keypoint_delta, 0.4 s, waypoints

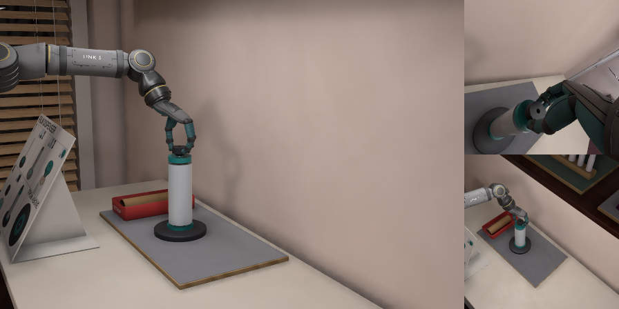R -121 254 1191, 0 100 1, 85 1 -53, 30, tips 12 16 105, 19 59 105, 3 58 105. Base. Camera 1241, 0 22 98, 100 -1 0

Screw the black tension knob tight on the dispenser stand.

R500501500484500463514501535t501497499i500507500m500507500 B500500500
